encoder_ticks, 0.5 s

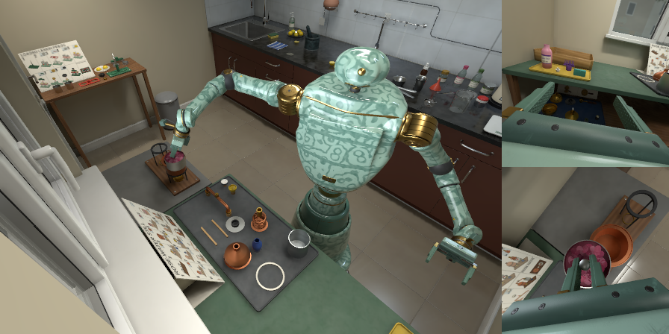R joints 75 100 -81 98 89 -77 -92, 363 -677 250, 23 -39 -89, -87 -50 -1, 17. L joints -33 28 31 81 -49 67 -142, 289 497 86, 95 -31 -7, -31 -95 -5, 110. Torso joints 358. Base. Camera 1023 107 1058, -63 -36 -69, -48 88 -2
2906,3186,1130,3159,3060,1169,997,17,1671,2361,2401,2965,1495,2807,438,110,358,0,0,2048

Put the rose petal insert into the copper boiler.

2908,3188,1107,3139,3052,1189,994,11,1672,2361,2400,2963,1495,2809,436,110,358,0,0,2048
